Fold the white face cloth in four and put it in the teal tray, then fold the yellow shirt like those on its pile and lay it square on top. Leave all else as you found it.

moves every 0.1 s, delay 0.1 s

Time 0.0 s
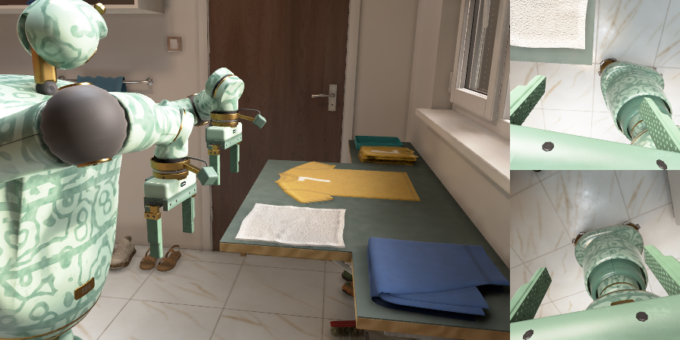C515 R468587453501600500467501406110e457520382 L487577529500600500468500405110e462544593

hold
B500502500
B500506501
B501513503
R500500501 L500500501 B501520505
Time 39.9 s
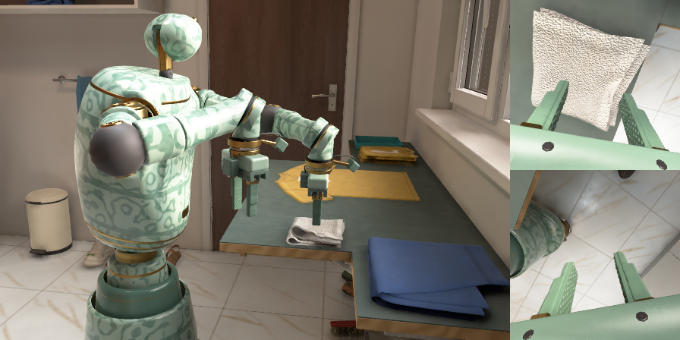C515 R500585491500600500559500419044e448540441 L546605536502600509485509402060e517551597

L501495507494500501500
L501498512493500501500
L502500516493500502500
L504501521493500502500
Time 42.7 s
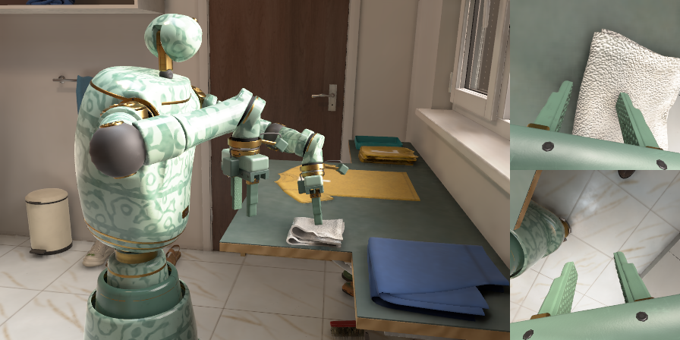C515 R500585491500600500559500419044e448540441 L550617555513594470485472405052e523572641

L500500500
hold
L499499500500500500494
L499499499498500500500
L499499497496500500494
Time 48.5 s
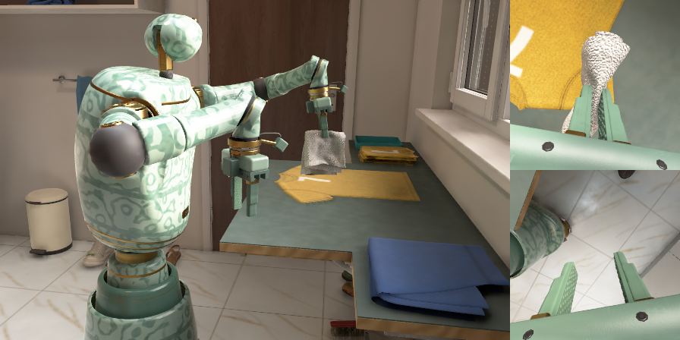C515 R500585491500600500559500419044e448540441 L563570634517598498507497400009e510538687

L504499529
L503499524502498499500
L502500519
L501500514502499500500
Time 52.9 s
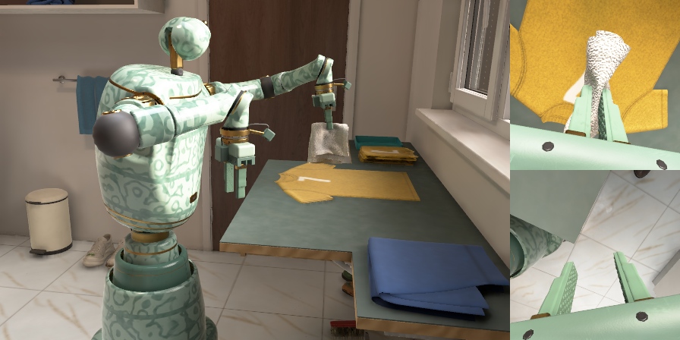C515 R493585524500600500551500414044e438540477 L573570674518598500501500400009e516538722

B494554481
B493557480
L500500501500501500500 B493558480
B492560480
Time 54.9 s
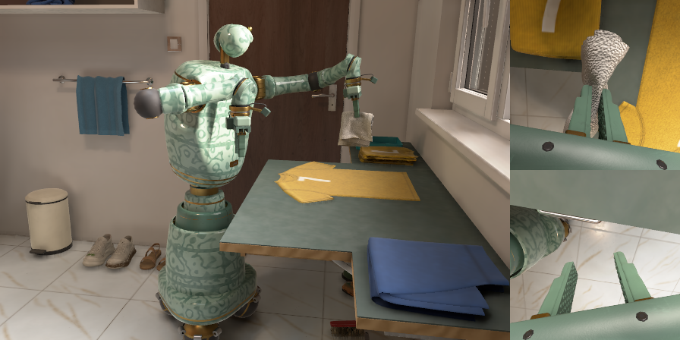C515 R493585630500600500522500403044e426540602 L615570749517598495471500404009e574538812

B493551483
B494549484
R500499501 B495545485
B495542485
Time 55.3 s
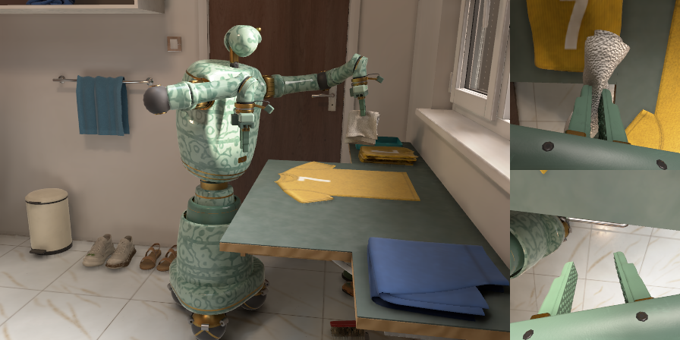C515 R496585648500600500517500402044e428540623 L624570761517598494466500406009e587538825

B495539486
B495536487
B495533489
B496529491
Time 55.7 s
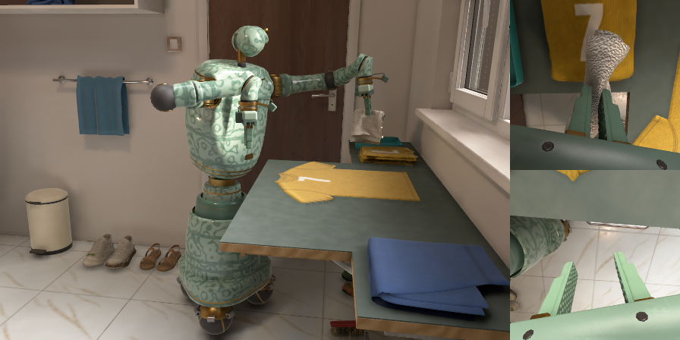C515 R499585661500600500513500401044e430540639 L631570768517598493462500407009e597538835

B496525492
B497521492
B497518494
B498514495
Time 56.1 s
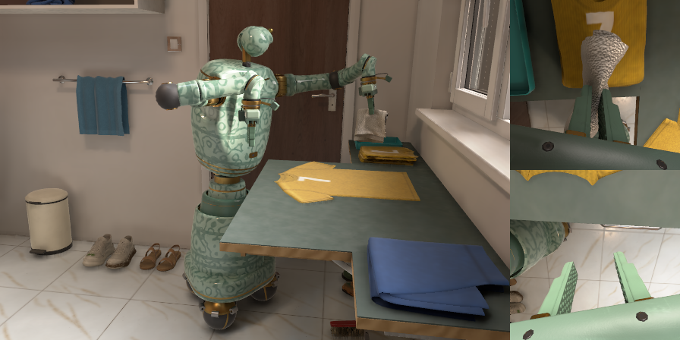C515 R501585669500600500511500401044e432540650 L635570773516598493460500408009e604539841

B499510497
B500506498
hold
L499499500
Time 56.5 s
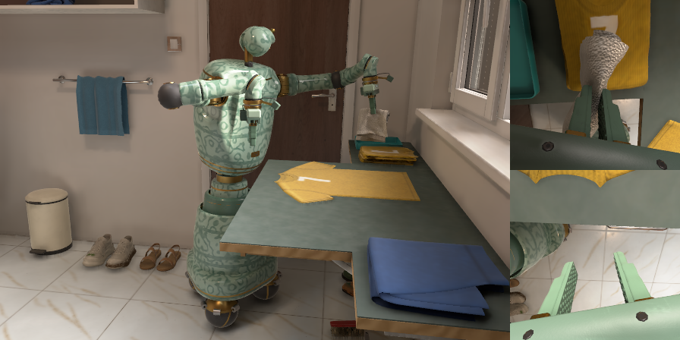C515 R502585672500600500510500401044e433540654 L637570775516598493459500409009e607538844

hold
hold
hold
hold
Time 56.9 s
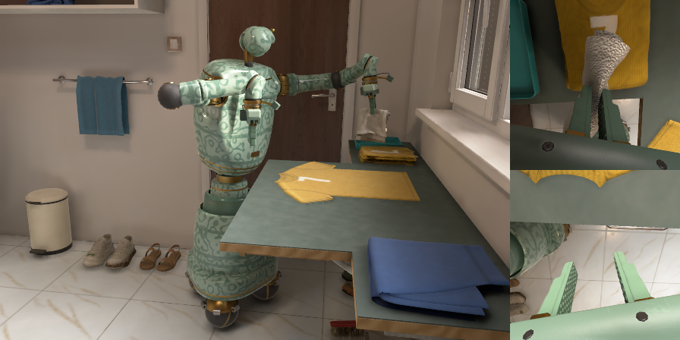C515 R502585672500600500510500401044e433540654 L637570775516598493459500409009e607538844

hold
hold
hold
hold
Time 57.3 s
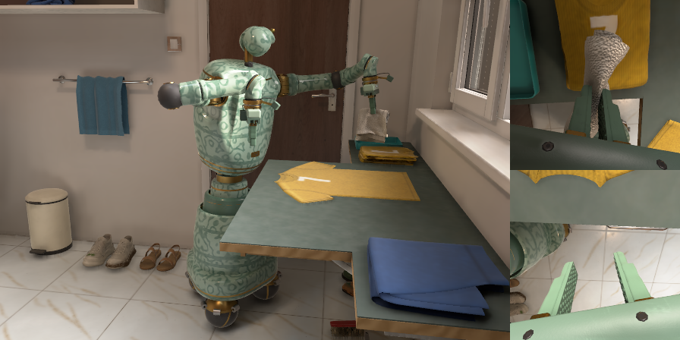C515 R502585672500600500510500401044e433540654 L637570775516598493459500409009e607538844

hold
hold
hold
hold
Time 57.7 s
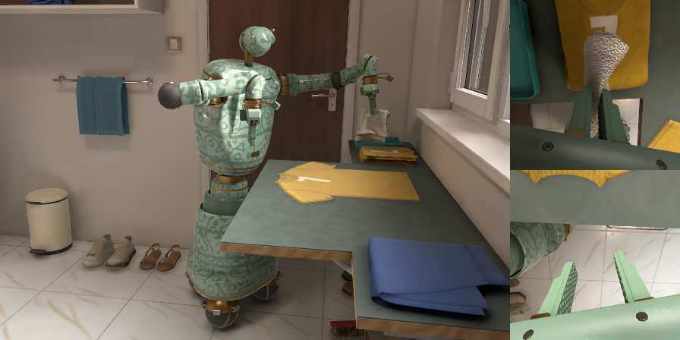C515 R502585672500600500510500401044e433540654 L637570775516598493459500409009e607538844

hold
hold
hold
hold
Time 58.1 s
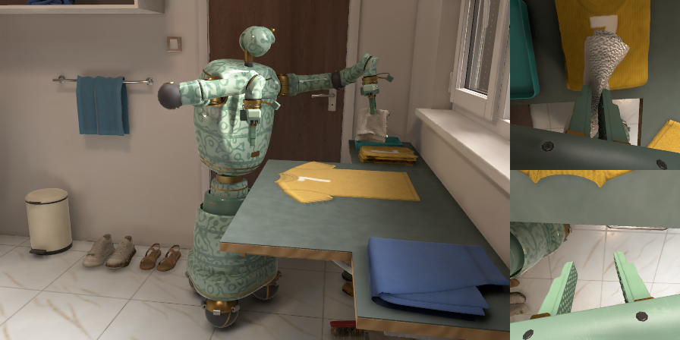C515 R502585672500600500510500401044e433540654 L637570775516598493459500409009e607538844

hold
hold
hold
hold
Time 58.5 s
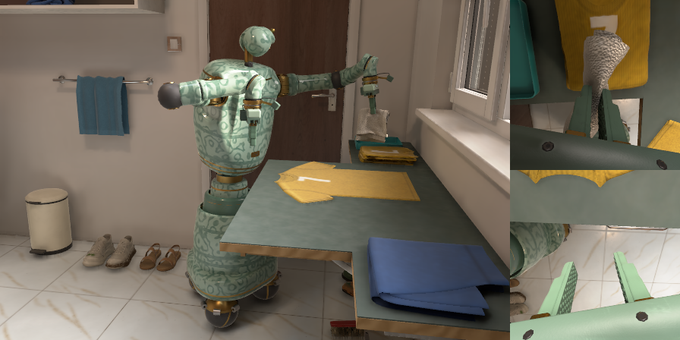C515 R502585672500600500510500401044e433540654 L637570775516598493459500409009e607538844

hold
hold
hold
hold
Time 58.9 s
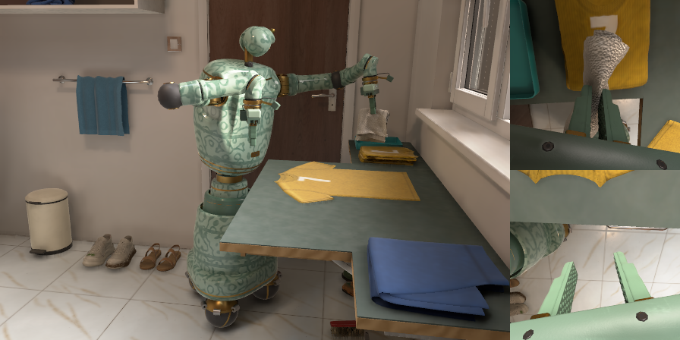C515 R502585672500600500510500401044e433540654 L637570775516598493459500409009e607538844

hold
hold
hold
hold
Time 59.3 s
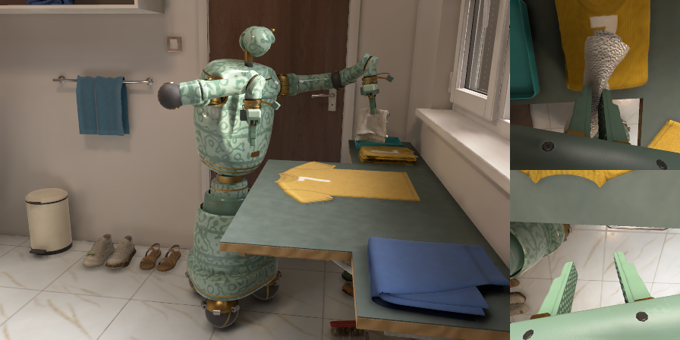C515 R502585672500600500510500401044e433540654 L637570775516598493459500409009e607538844

L500499502500503500500
L501499505500506500500
L502500507500509500500
L503500509501511500500
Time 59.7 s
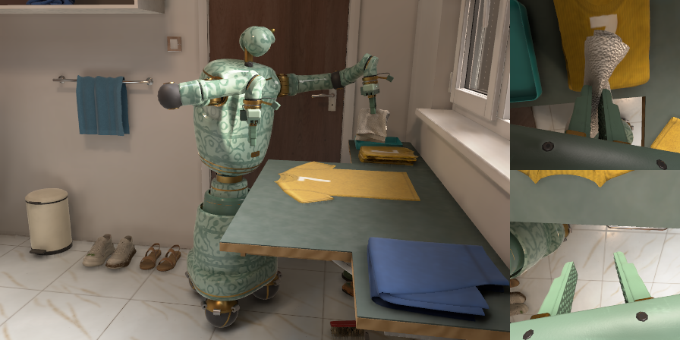C515 R502585672500600500510500401044e433540654 L638570776516598492455500411009e607539845

L504499512501514500500
L505499514501517501500
L505499515501518501500
L505500515501518500500
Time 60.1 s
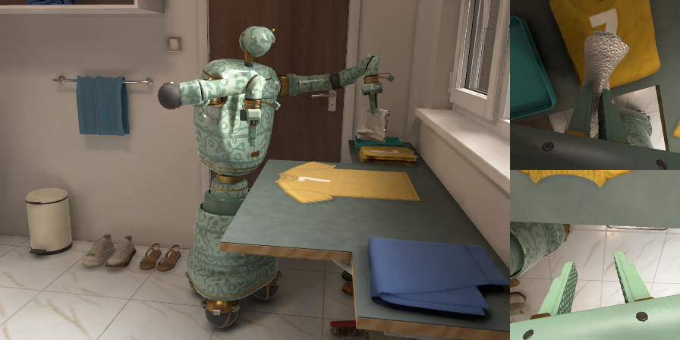C515 R502585672500600500510500401044e433540654 L640570781513599490437501423009e606540848

L505500514501519500500
L505499514501519500500
L505499515501519500500
L505499515501518500500
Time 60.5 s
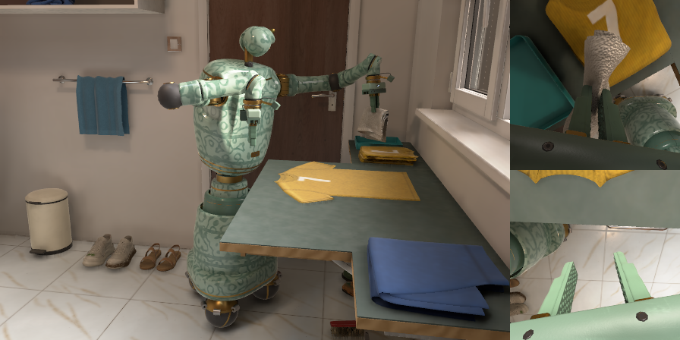C515 R502585672500600500510500401044e433540654 L642570787510599488418502442009e604542852

L505499515501518501500
L505500515501519501500
L505500515501519500500
L505500515502518500500
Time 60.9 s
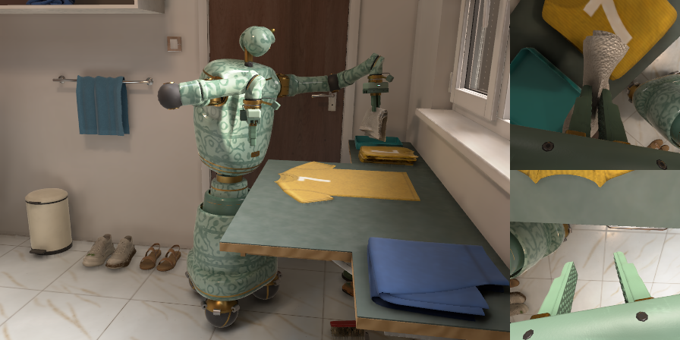C515 R502585672500600500510500401044e433540654 L644570793506599488406501466009e603543855

L505499515502518501500
L505499515503519502500
L506500516503518502500
L506500516504518501500
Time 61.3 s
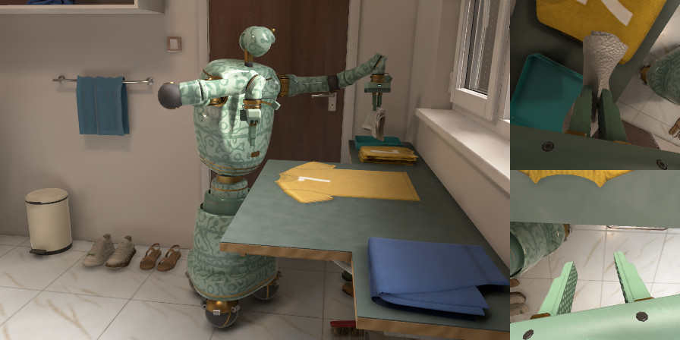C515 R502585672500600500510500401044e433540654 L646570800501599490400500492009e603543856

L506501517504518501500
L506500517504518502500
L506501517504518502500
L506501516504518502500e500495499
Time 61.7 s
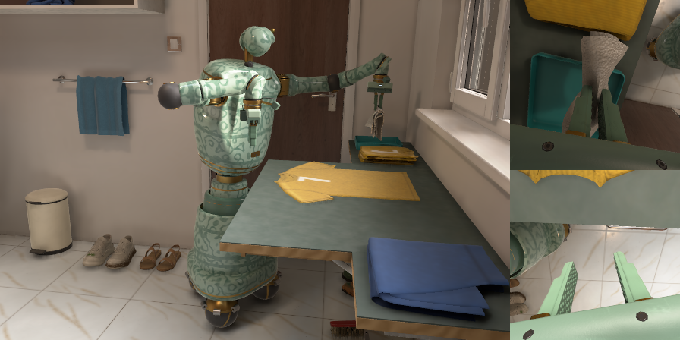C515 R502585672500600500510500401044e433540654 L649571807496600495402497517009e603543856

L506501517504518502500e500492500
L507500517504518502500e500493499
L507501517503518502500e500494500
L506501515503518502500e500495499
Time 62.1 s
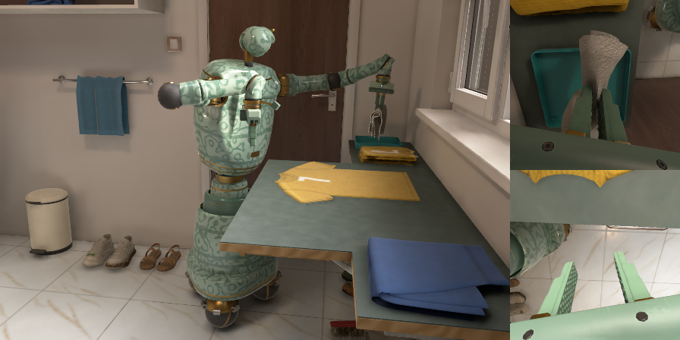C515 R502585672500600500510500401044e433540654 L652571814493600502410492542009e603541855

L506502516504518502500e500496499
L505502515504518501500e501495499
L505501514504518501500e500496500
L505501513504518502500e500495499
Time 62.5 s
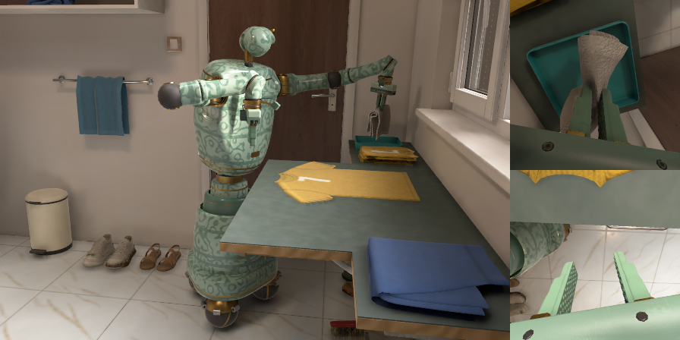C515 R502585672500600500510500401044e433540654 L655573820492599510424488563009e603539855

L505502513505518503500
L504501513505517504500
L503502513506517505500e503495494
L503502513506517505500e503494494
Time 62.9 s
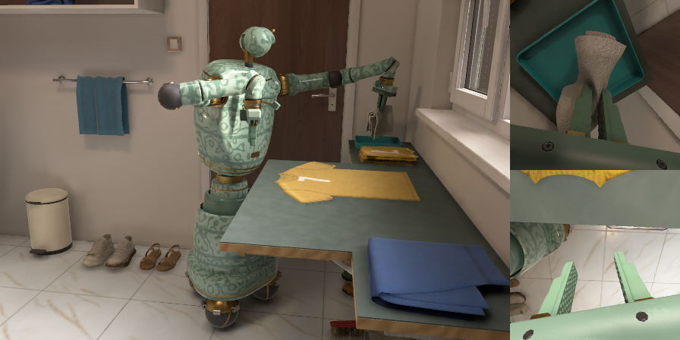C515 R502585672500600500510500401044e433541654 L657573826490598518443479579009e603538854

L504503512506516505500e502495494
L504503512506516505500e501497495
L503504512507517505500e501498496
L503504512507517505500e502499496
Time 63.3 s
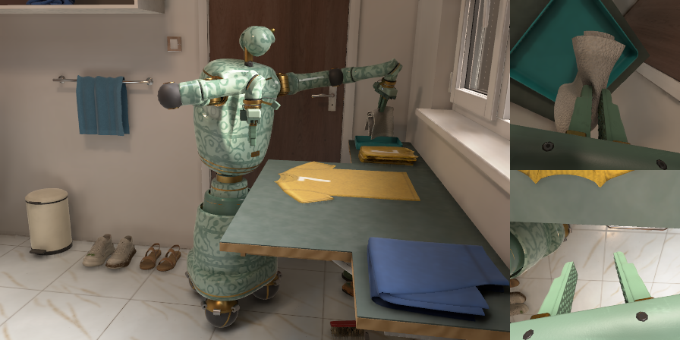C515 R502585672500600500510500401044e433540654 L658575831488595530465468588009e604536852

L504504510506517505500e503501496
L504504510506517506500e502500496
L503504510507516505500e502500497
L503504509506516505500e500500499
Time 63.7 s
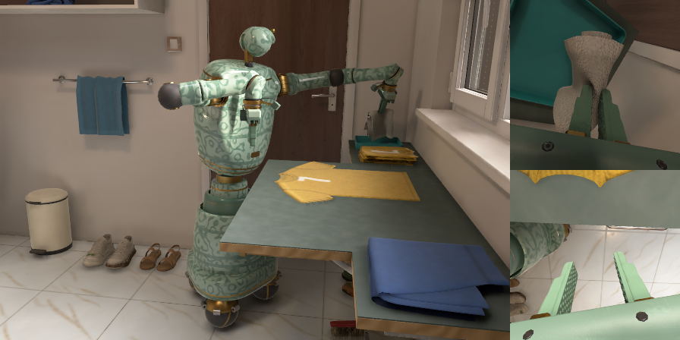C515 R502585672500600500510500401044e433540654 L660577835489590541490458590009e605536850

L502504508505514504500
L502503507505512504500e499499501
L501503505504509503500e499498501
L501501503502506502500e500498500
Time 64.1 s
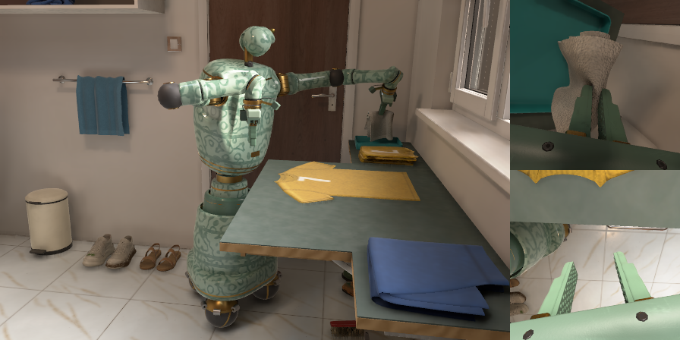C515 R502585672500600500510500401044e433540654 L661579838493586550509451587009e605536850

L500500502501503501500
hold
hold
hold
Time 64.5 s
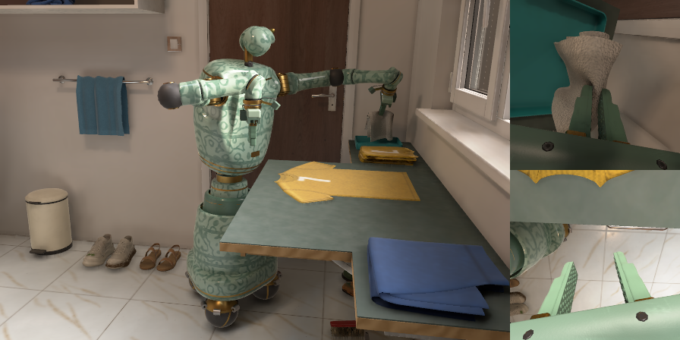C515 R502585672500600500510500401044e433540654 L661579839494586551513450586009e605535850

hold
hold
hold
hold
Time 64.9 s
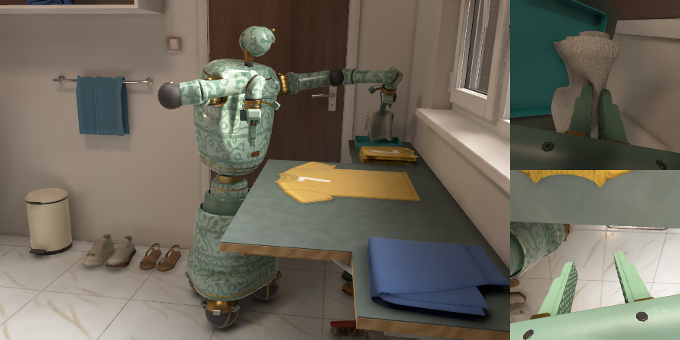C515 R502585672500600500510500401044e433540654 L661579839493586551513450586009e605535850

hold
hold
L500500507501501500500
L501501513502501500500
L501504519503501500500e497500508
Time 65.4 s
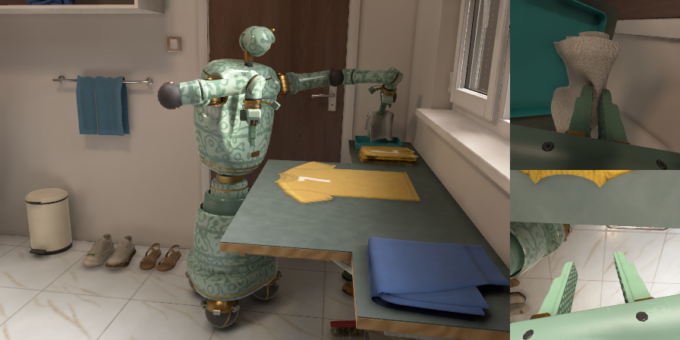C515 R502585672500600500510500401044e433540654 L661579840494586551513450585009e604536851

L501505520504500500500
L500506518505500499500
L500508515505500499500
L500510510505501499500
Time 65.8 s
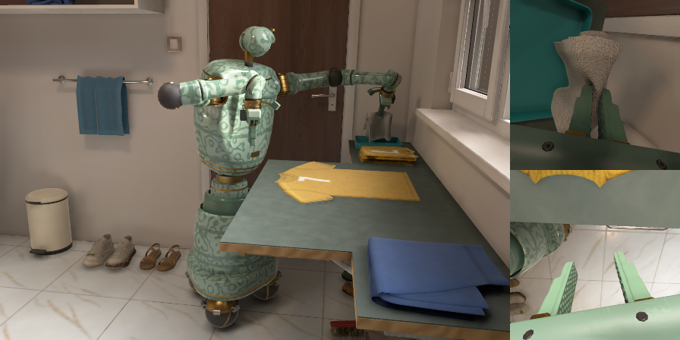C515 R502585672500600500510500401044e433540654 L662581847494583556513445583009e603536854

L500511504504501499500
L499513497504500499500
L498514493503500500500
L498515491502500500500
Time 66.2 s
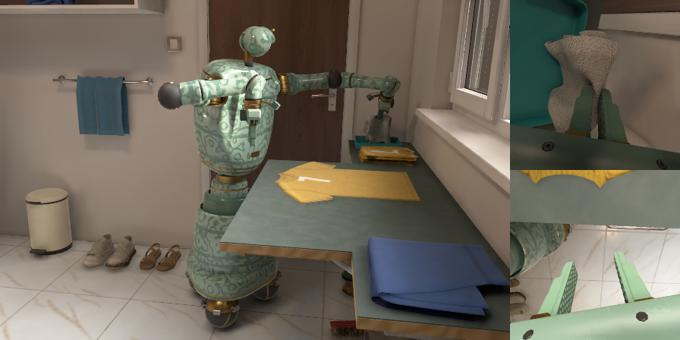C515 R502585672500600500510500401044e433540654 L662586849495580560512440579009e603539854

L498514490502500500500
L498514489
L498513489
L498512488
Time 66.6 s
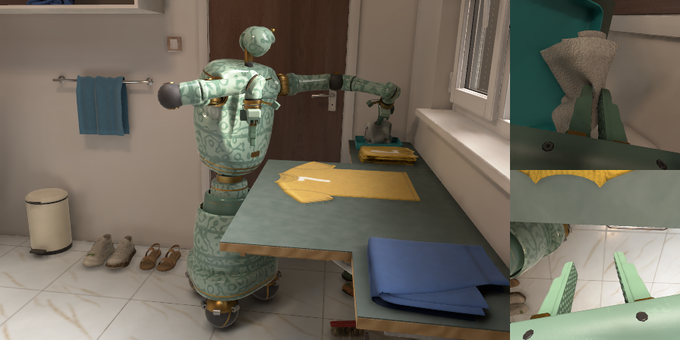C515 R502585672500600500510500401044e433540654 L661593845495578563512438578009e605541851

L497512488
L497512487
L497511487
L498508489
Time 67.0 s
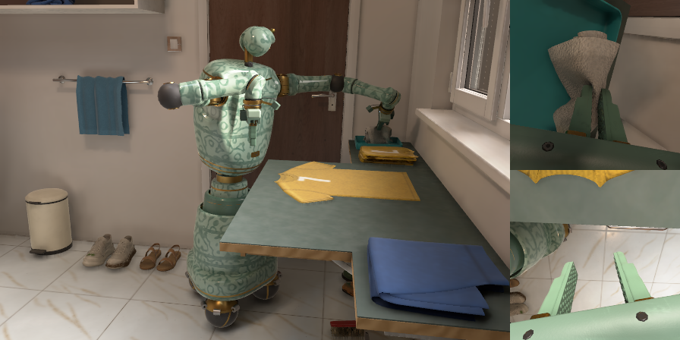C515 R502585672500600500510500401044e433540654 L660598840495578563512438578009e606543848

L498505492
L499502495
hold
hold
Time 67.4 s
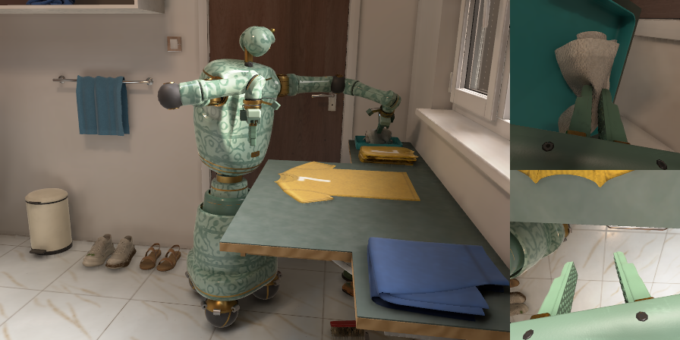C515 R502585672500600500510500401044e433540654 L660601836495578563512438578009e607544845

hold
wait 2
L499503497500500500500
L498506493499500500500
L497510489
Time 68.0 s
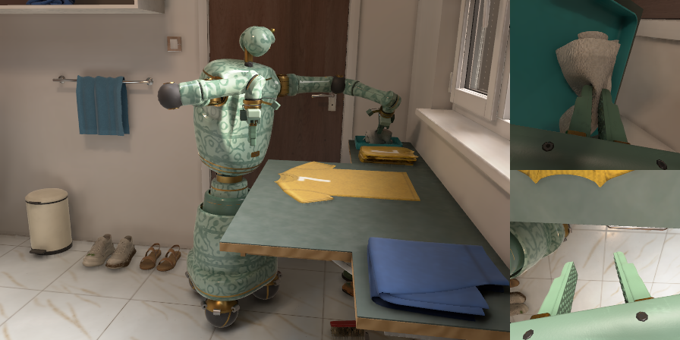C515 R502585672500600500510500401044e433540654 L660602835495578562512439578009e607544845

L497512487498500500500
L497514485498500501500
L498514486498501501500
L498515486497501500500
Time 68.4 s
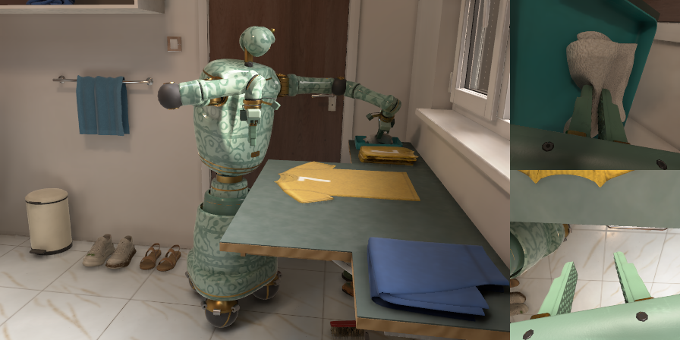C515 R502585672500600500510500401044e433540654 L659607829494580560513441580009e608546842

L497515486496500500500
L498512489496500500500
L498509491497500501500
L499505495
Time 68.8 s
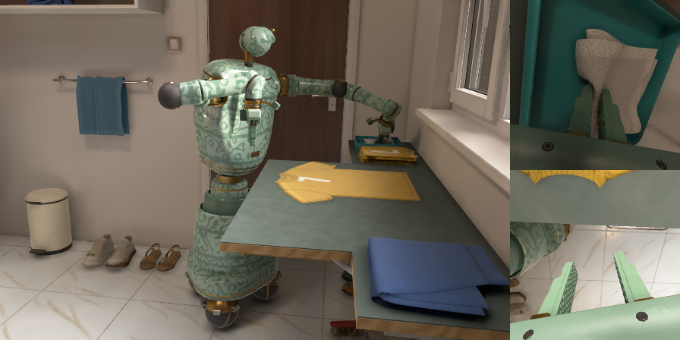C515 R502585672500600500510500401044e433540654 L658613824495582556513445582009e608548839

hold
hold
L499499501499500500500
hold
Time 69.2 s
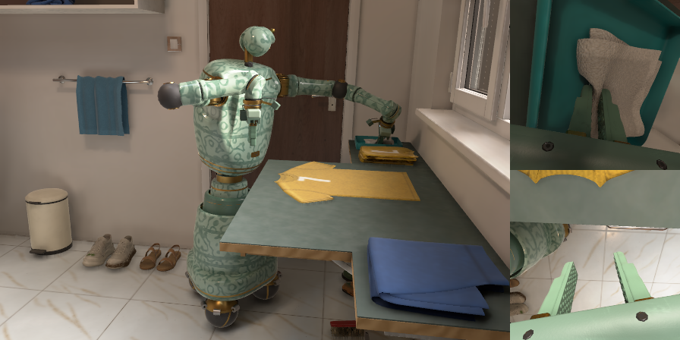C515 R502585672500600500510500401044e433540654 L658614823494583556513445583009e608549838

hold
L500500500500500500510
L500499500500500500517
L500499499499500500500
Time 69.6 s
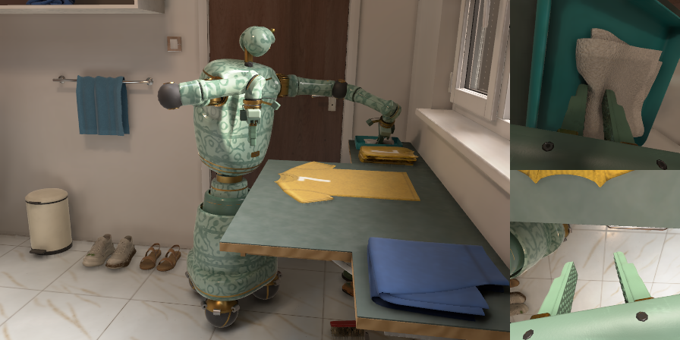C515 R502585672500600500510500401044e433540654 L658614823494583555513446583026e608549839

L499498499499500500514
L499498499499500500500
L499497498498500500504
L499494496497500500500
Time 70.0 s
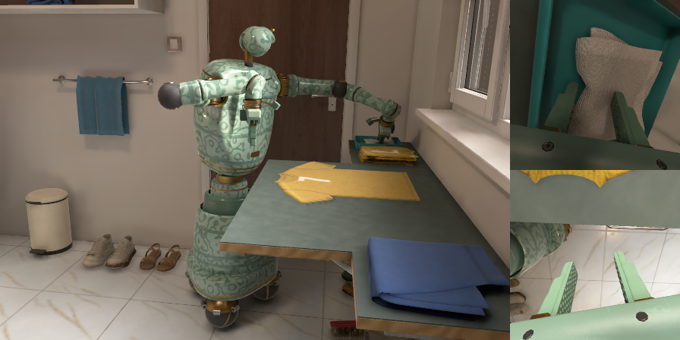C515 R502585672500600500510500401044e433540654 L658613823494584554513447584044e608549839

L499491494496500501503
L500487491496500501500
L500484490496500501503
L499481491495500500500
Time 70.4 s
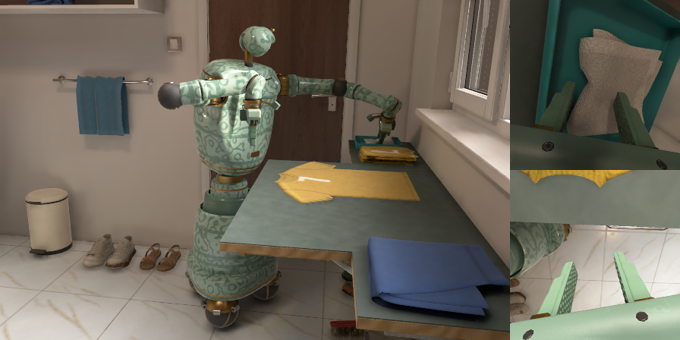C515 R502585672500600500510500401044e433540654 L658609820493587550513452586050e608547839

L499480493495499500505
L499480497494495499500
L499481499492491498504
L499480501491489497500
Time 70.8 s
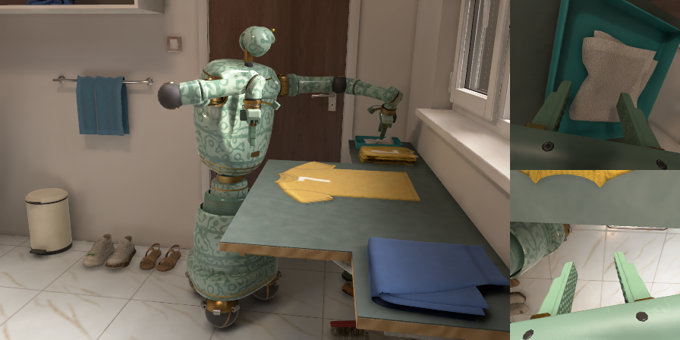C515 R502585672500600500510500401044e433540654 L657601817492590542509459591059e608543841

L499478503491488496504
L499476505492487496500
L499476506492488497505e494487515
L499475508492488497500
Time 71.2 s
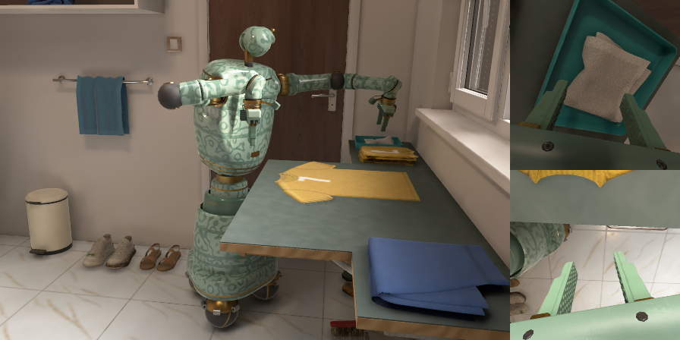C515 R502585672500600500510500401044e433540654 L657592819491595528490471595068e606540847

L499474509492488497500
L500477510493490497500
L500482509494492498500
L500489505497496499500
